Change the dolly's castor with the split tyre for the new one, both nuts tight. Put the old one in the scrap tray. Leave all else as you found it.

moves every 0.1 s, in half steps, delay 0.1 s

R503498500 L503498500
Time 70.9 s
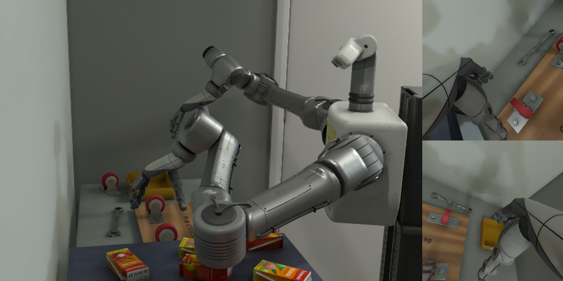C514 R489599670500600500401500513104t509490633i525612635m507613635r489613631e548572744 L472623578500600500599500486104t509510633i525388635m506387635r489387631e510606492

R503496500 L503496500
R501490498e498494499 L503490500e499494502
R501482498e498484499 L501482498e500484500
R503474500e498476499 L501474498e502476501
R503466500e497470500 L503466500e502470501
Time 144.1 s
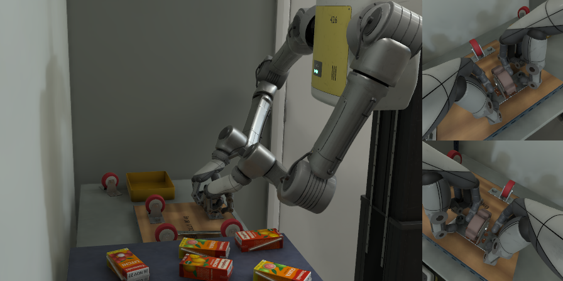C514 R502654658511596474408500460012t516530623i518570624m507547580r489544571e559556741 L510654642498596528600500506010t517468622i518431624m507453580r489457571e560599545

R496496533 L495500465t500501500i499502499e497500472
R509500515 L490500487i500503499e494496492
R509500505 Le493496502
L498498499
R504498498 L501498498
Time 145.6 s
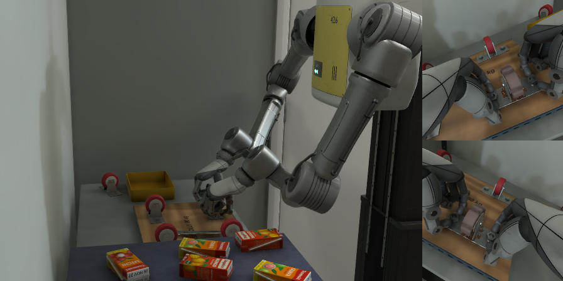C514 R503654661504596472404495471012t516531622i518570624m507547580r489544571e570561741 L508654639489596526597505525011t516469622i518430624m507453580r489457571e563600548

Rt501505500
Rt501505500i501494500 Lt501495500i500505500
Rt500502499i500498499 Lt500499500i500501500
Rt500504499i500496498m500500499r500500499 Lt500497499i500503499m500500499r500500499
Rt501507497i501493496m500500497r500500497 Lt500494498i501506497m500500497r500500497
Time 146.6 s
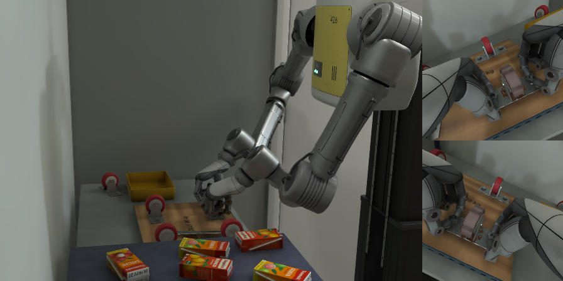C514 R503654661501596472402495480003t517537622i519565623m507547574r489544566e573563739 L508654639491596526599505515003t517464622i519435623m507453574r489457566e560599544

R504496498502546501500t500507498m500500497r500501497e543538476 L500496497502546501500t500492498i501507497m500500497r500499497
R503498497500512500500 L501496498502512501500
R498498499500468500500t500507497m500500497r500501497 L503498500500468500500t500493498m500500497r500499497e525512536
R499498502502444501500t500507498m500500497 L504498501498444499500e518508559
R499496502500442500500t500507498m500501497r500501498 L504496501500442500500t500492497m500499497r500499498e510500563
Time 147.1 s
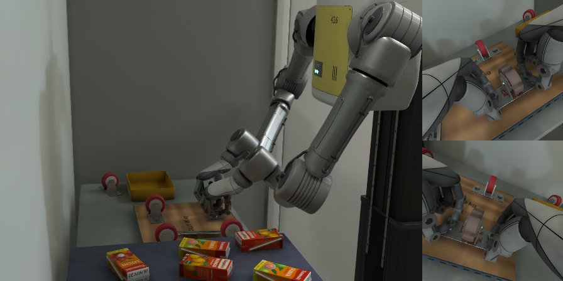C514 R503654661501596473403495476003t517537622i519565623m507547570r489545562e572562740 L508654639490596526598505520003t517464622i519435624m507453570r489455562e557598545

R500490500500462500500t500507498 L503490500500462500500
R501484498500484500500t500507498m500502499r500502499 L503486497
Rt500507498 Lt500493498m500499499r500499499
Rt500507498
Rt500507498
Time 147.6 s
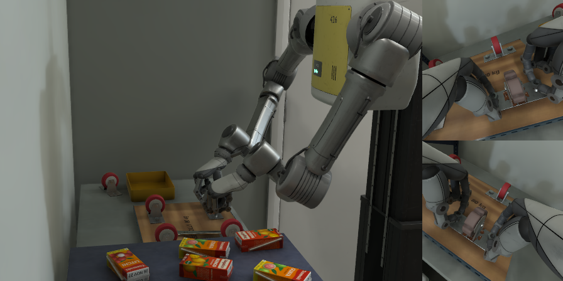C514 R503652661506596473409495460004t517537622i519565623m507549568r489547560e566557742 L508652639486596524593505536004t517464622i519435624m507451568r489454560e559598550

R500498500t500507498 L502498501
Rt500507498
Rt500507497
Rt500507497
R503496497t500507498
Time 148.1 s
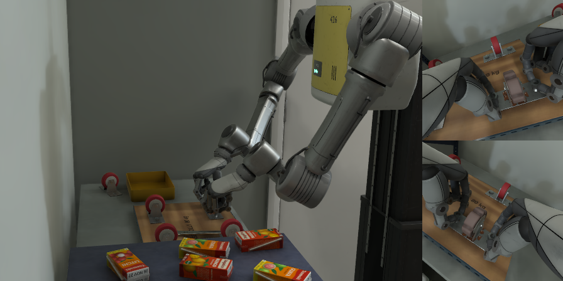C514 R503652661506596473409495460004t517537622i519565623m507549568r489547560e566557742 L508652639486596524593505536004t517464622i519435624m507451568r489454560e559598550

Rt499507498
Rt499507498
Rt499507498
Rt499507498
R502498501500496500500t499507498 L502496494e490496500
R499498507500490500500t499507498 L505492488496498499500e483494496
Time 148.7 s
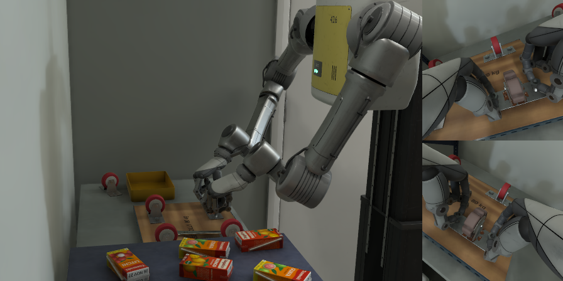C514 R503652661507596473409495459004t517537622i519565623m507549568r489547560e565556742 L508652639486596524593505536004t517464622i519435624m507451568r489454560e558597550

R496498517500478500500t499507498 L510486472489498494500e473488488
R493500528500466500500t499507498 L515476450482500488500e472488477
R490502531500462500500t499507498 L520470438476500485500e492496475
R493508528500464500500t499507498 L521468434474500484500e504504480
R497512523500470500500t499507498 L519472446477500487500e501502486
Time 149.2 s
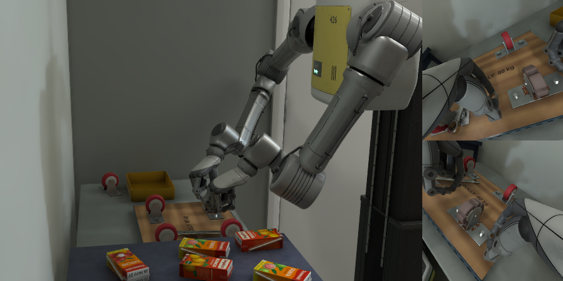C514 R501653667513596476422495437004t517536622i519565623m507549568r489547560e559551744 L511647627494599510593502536004t517464622i519435624m507451568r489454560e554596545

R500514516500480500500t499507497 L513482462484500492500e497498495
R499512507500490500500t499507497 L508490481491500495500
R500508503500496500500t499507498 L504496493
Rt499507498
R501500498t499507498
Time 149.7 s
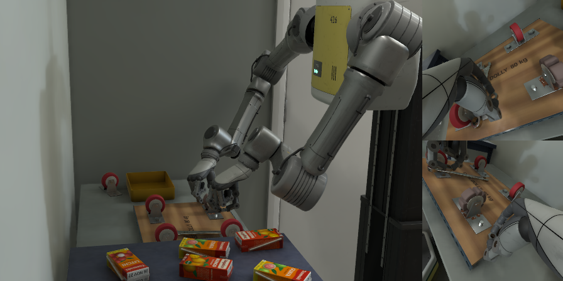C514 R500656670516596477431494427004t517537622i519565623m507549568r489547560e556552742 L514644620500600500593500536004t517464622i519435624m507451568r489454560e554596542

Rt499507498
Rt499507498
Rt499507498
Rt500503499i501496499
Rt500500501i500499500
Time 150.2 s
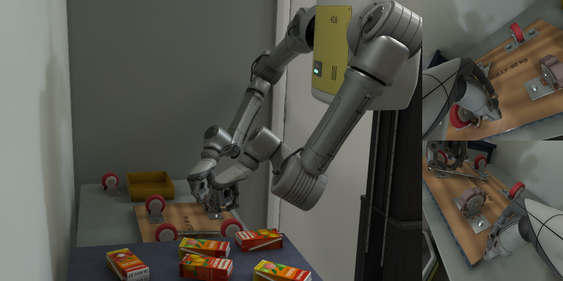C514 R500656670516596477431495427004t517537621i519565623m507549568r489547560e555552742 L514644620500600500593500536004t517464622i519435624m507451568r489454560e554596542

R501500498500500500500t500499500i500501500
hold
Rt500499500i500501500 Lt500492497
Rt500498500i500501500
Rt499496500i499503500
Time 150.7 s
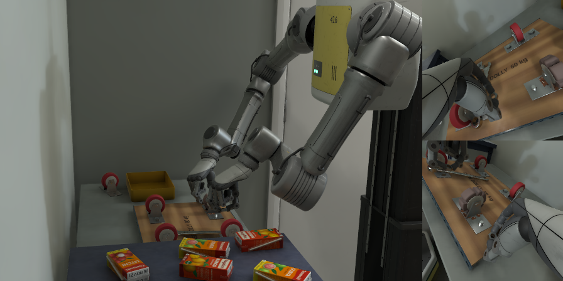C514 R500656670516596477432495427006t517536621i519567623m507549568r489547560e555552742 L514644620500600500593500536004t517463622i518435624m507451568r489454560e554596542

Ri499504500
Rt499495501 Lt500493498
hold
R503496500
R503490500
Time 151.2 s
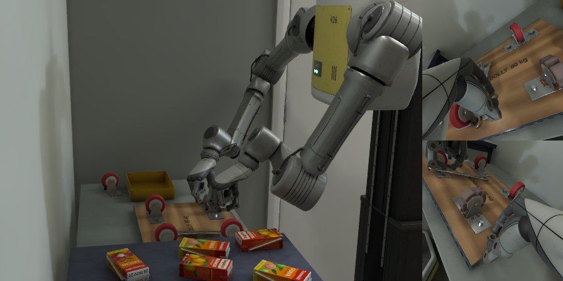C514 R500656670516596477432495427010t517533621i518570623m507549568r489547560e555552742 L514644620500600500593500536004t517463622i518435624m507451568r489454560e554596542

R503478497500498500500i500499500
R502460494502494501500t500501500m500499504r500498504
R504442485503484503500i500500501m500498508r500497507
R507430472506470505500m500498508r500497507
R509430464508458509500t499496500i499505500m500499507r500499506
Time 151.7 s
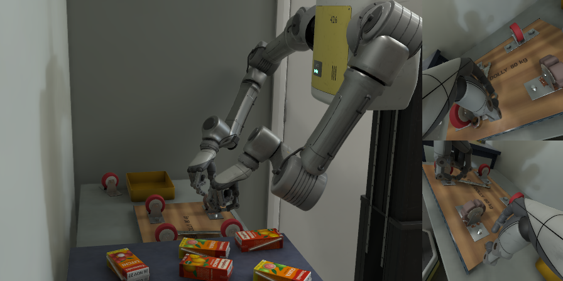C514 R501647668517597481438495422011t517531622i518570624m507547574r489544565e551544745 L514644620500600500593500536004t517463622i518435624m507451568r489454560e554596542

R510438456510446510500t499492501i499508500m500500505r500500504
R513454453510440513500t499492500r500500503
R513468453509438515500t499495500e434478474
R515484453507438514500e440494472
R517498454506440515500
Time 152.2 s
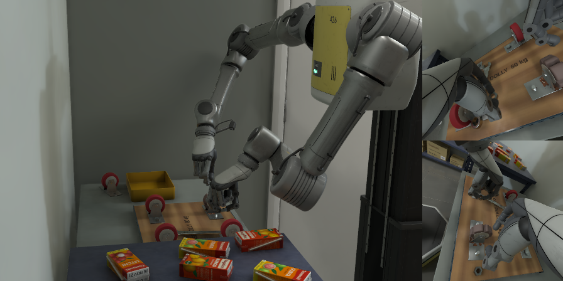C514 R503634658509600496485498401023t515523622i517578624m507547580r489544571e533529741 L514644620500600500593500536004t517463622i518435624m507451568r489454560e554596542

R513514459503448513500
R510528469501460508500
R507534479501474506500
R503532490500488503500
R504526495
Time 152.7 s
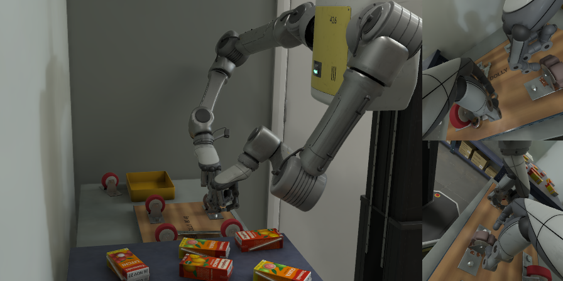C514 R505642650500600500523500403023t515523622i517578624m507547580r489544571e522537733 L514644620500600500593500536004t517463622i518435624m507451568r489454560e554596542

R504516498
R503508497t501504500i501496499
Rt501507501i501492500
R501498498t501510500i501490500
Rt502511500i501489500
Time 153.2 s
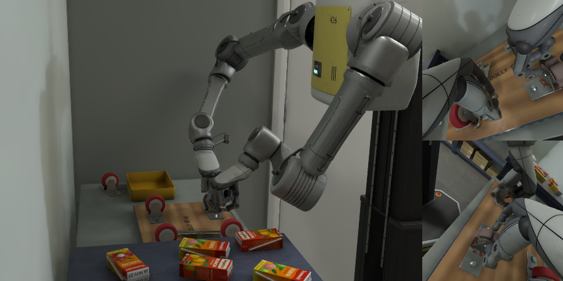C514 R505644650500600500523500403016t516528622i518573624m507547580r489544571e522539732 L514644620500600500593500536004t517463622i518435624m507451568r489454560e554596542

Rt500502499i500498499
Rt500505499i501495498m500500499r500500499
Rt501509497i502491496m500500496r500500497
Rt501512496i502488495
Rt501511496m500500497r500500497
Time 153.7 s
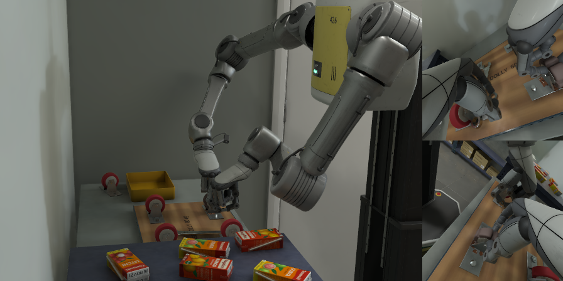C514 R505644650500600500523500403005t517535622i519566623m507547577r489544568e522539732 L514644620500600500593500536004t517463622i518435624m507451568r489454560e554596542

Rt501512496i502489495m500500497r500500497 Lt500493498
Rt501512496m500500497r500500497 Lt500493498
Rt501512496m500500497r500500497 Lt500493498
Rt501512496m500500497r500501497 Lt500493498
R503496500t501512496m500500497r500501497 Lt500493498
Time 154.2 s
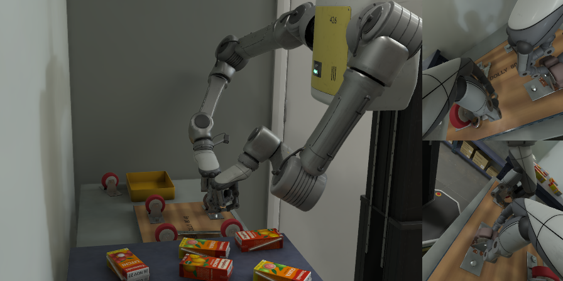C514 R505644650500600500523500403005t517535621i519566623m507547572r489544564e522539732 L514644620500600500593500536004t517463622i518435624m507451568r489454560e554596542

R503492500t501511496m500500497r500501497 Lt500493498
R501484498t501511497m500501497r500501498 Lt500493498
R501474498t501511497 Lt500493497
R497464503500506500500t501512496r500502499 Lt500493497
R490456512500518500500t501512496m500501499 Lt500493498
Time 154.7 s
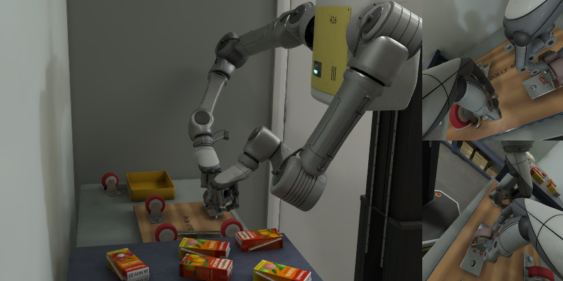C514 R505641650500600500522500403005t517535622i519566623m507548568r489545561e522536733 L514644620500600500593500536004t517463622i518435624m507451568r489454560e554596542

R477450525500532500500t501511496 Lt500493498
R465452536500546500500 Lt500493498
R457460545500556500500 Lt500493498
R455470548500562500500 Lt500493498
R454478550500564503500 Lt500493498
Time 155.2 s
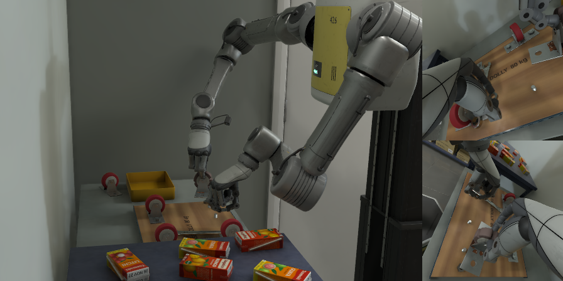C514 R496629659501600500483500401006t517535622i519566623m507549568r489547560e528524740 L514644620500600500593500536004t517464622i518435624m507451568r489454560e554596542

R454482550500562503500 Lt500493498
R455486548500562500500 Lt500493498
R455488548500564500500 Lt500493498
R452490549502564501500 Lt500493498
R452494549502562501500 Lt500492498
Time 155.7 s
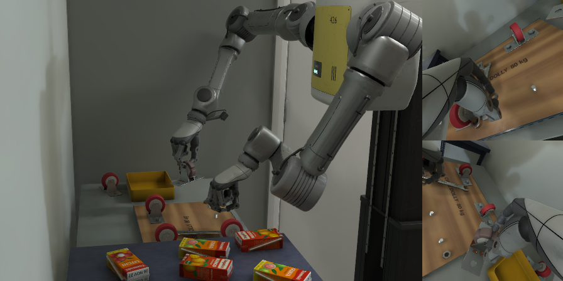C514 R481625675501600499426500433006t517535622i519566623m507549568r489547560e530512742 L514644620500600500593500536004t517464622i519435624m507451568r489454560e554596542

R454496550502562501500 Lt500492498
R455498551502564501500 Lt500492497
R455500551503564503500e479496488 Lt500493497e499498502
R455502548503562503500e475498487 Lt500493497
R453502547502562501500 Lt500493498
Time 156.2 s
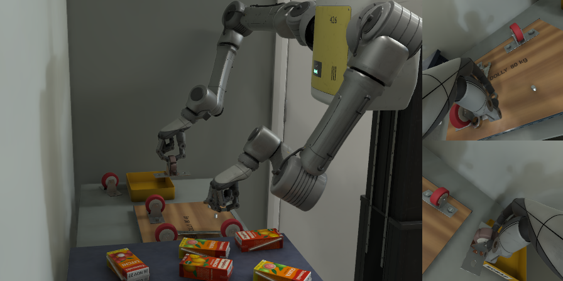C514 R469625688500600499402500480006t517535622i519566623m507549568r489547560e527509740 L514644620500600500593500536004t517463622i518435624m507451568r489454560e554596542

R452506549502564501500 Lt500493498
R452508549503564500500 Lt500493498
R452512549503564500500 Lt500493498
R455518546504560501500e460524472 Lt500493498
R460522539503552503500e460528470 Lt500493498
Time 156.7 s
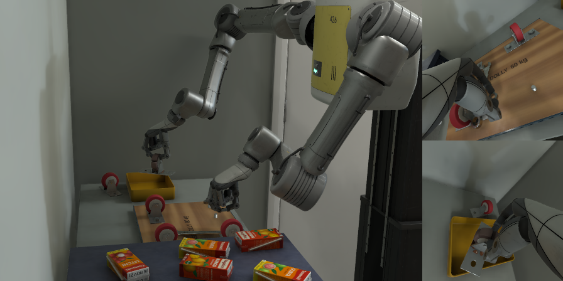C514 R456629702500600499408501538006t517535622i519566623m507549568r489547560e521512737 L514644620500600500593500536004t517464622i518435624m507451568r489454560e554596542

R469522529502540501500e465526474 Lt500493498e497500503
R483520517502526501500 Lt500493498
R493510505503512500500 Lt500493498
R499500502503504500500 Lt500493498
Lt500493498
